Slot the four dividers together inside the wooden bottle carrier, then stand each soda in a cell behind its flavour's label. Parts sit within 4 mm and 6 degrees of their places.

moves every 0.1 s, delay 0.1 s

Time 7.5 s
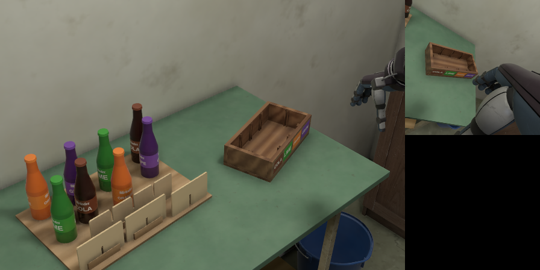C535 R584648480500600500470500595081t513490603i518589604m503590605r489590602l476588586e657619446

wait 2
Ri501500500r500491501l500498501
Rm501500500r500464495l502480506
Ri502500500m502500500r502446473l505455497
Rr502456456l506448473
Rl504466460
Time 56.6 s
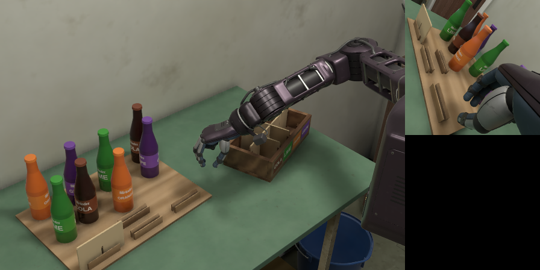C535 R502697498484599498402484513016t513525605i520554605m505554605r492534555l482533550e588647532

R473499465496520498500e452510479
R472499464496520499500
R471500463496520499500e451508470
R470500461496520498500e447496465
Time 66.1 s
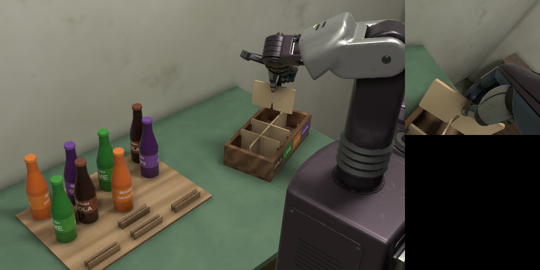C535 R552683565494599513549492587000t513536604i520545605m506546605r492532550l483533547e593624495

R510507510
hold
hold
hold
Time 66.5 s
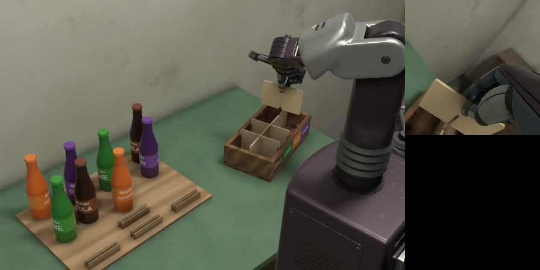C535 R556685570494599514552491585000t513536604i520545605m506546605r492532550l483533547e592625495

hold
R499504498501501499500
R498509497502503498500
R498513497
R499514498
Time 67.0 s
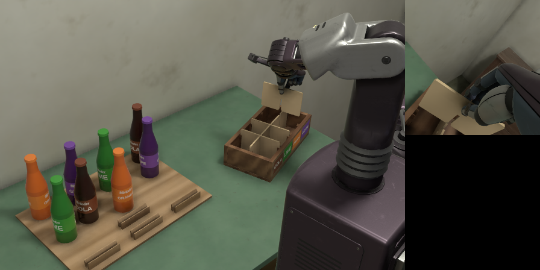C535 R555688569496599516554489584000t513536604i520545605m506546605r492532550l483533547e590627496

R500515499e498510501
R500516499
R501518499
R500521498
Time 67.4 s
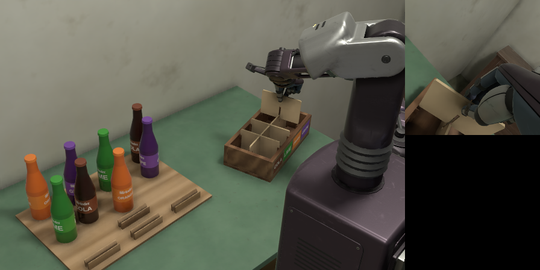C535 R555694569496599516554489583000t513536604i520545605m506546605r492532550l483533547e589630496

R500523499
R500521500
R500514500
R500507499
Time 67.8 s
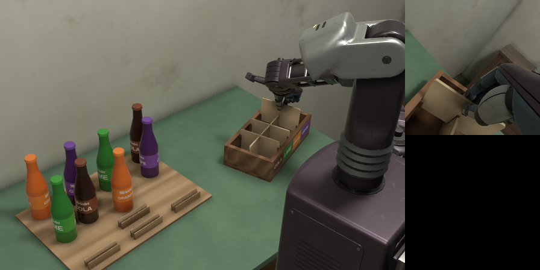C535 R555701569496599516554489583000t513536604i520545605m506546605r492532550l483533547e587633496

hold
hold
Rt503521489i497489495m499490494
Rt500501500i500500501m500499500
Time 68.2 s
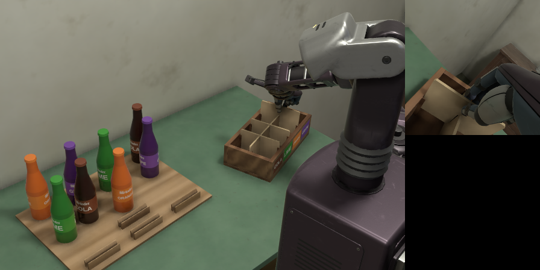C535 R555702569496599516554489583000t513535604i521545605m506546605r492532550l483533547e587633496

Rt500498500i500502500m500502500
Rt500496500i500504500m500504500
Rt500493500i500507500m500507500r500500501l500500501
Rt500492500i500507500m499507500r500501503
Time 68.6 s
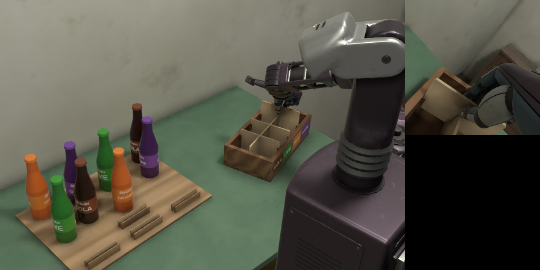C535 R555702569496599516554489583006t513531604i521550605m506550605r492532550l483533547e587633496

Rt500494500i499503500m499503500r500500503l500500502
Rt500498500r499501504
hold
Rl500500501
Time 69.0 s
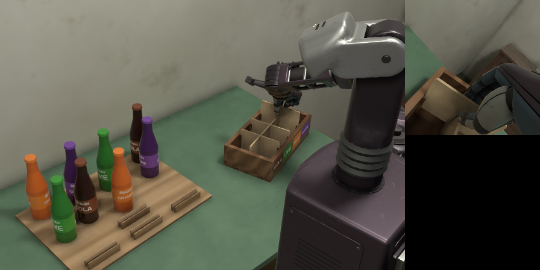C535 R555702569496599516554489583015t513526604i520553605m505553605r492533554l482533549e587633496

R500496499r500501501l500500501
R500489499r500501501l500500501
R500484499501500499500
R500482499
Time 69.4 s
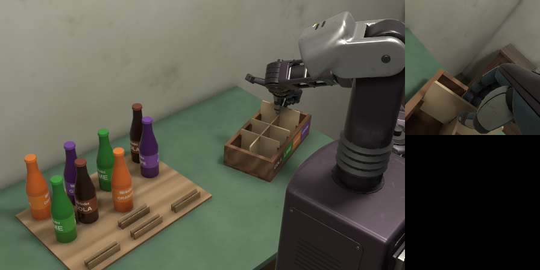C535 R555699569496599516554488583014t513526604i520553605m505553605r492533555l482533550e588632496

R502485501501500499500
R505490506501500500500
R506499508501500500500
R504508505
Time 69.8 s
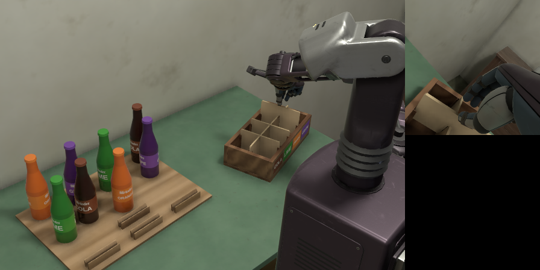C535 R557695572497598517554487583014t513526604i520553605m505553605r492534555l482533550e588631496

R502514502
R500517500
R501520499
R500520500t499497501
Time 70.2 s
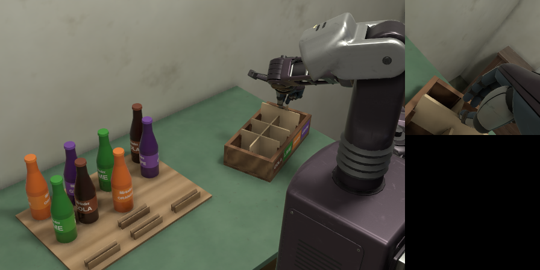C535 R557700572497598518554487583012t513529603i520553605m505553605r492534555l482533550e586634496

R501515501
R501510500t499496502
hold
R500504499
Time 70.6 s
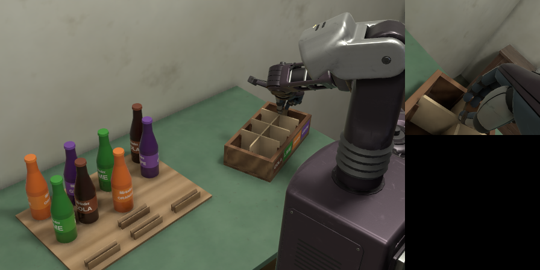C535 R557703572497598518554487583012t513528605i520553605m505553605r492534555l482533550e586635496

Rt498496501
R500502500t498489501i500506500m500505501
R500493500t498482500i500510500m500510501
R498480499500499499500t498480500e506488499
R490464494500494499500t499488499i500506500m500506500
R482455488500489498500t501500500
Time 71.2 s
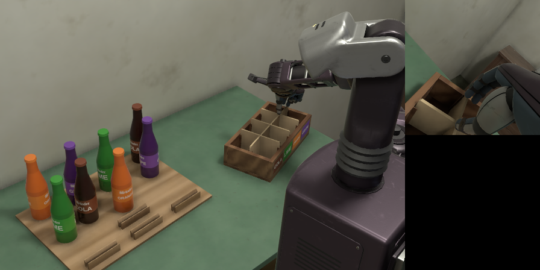C535 R556696572497598517551487585040t511510605i520562605m505562606r492534555l482533550e588631496

R471456482500486498500t501505500
R462462478499484498500
R457468476499483498500e496483500
R454473474499482497500
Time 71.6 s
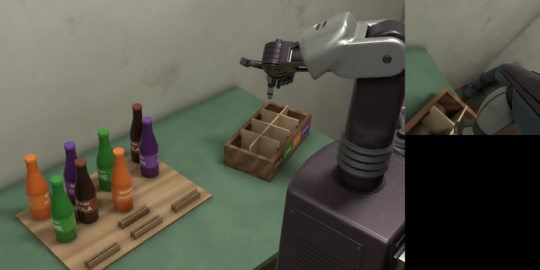C535 R544682565496599516534486593036t512514605i520563605m505563606r492534555l482533550e591624495

R452478472499481497500t500501500
R451483472498481497500
R449490472498480497500
R448494471499480497500
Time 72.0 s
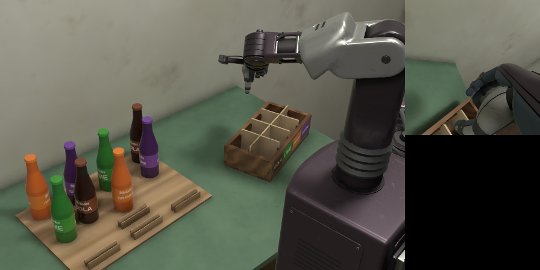C535 R525673554497599513508487599036t512515605i520563605m505563606r492534555l482533550e584620496

R449498471499481497500e475492501
R449499471499481498500
R448499471498481498500
R448500470498481497500
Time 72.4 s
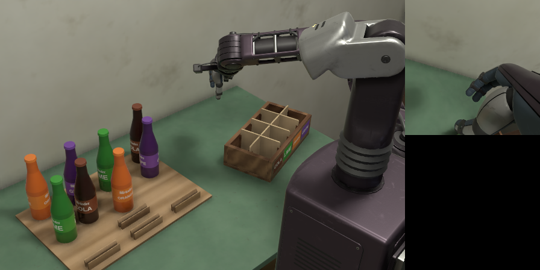C535 R504673543498599511480488597035t513515605i520563605m505563606r492534555l482533550e573618496

R449499471499481497500e466496497
R450499471499482498500e466495495
R450499471499484498500
R452499472499485498500
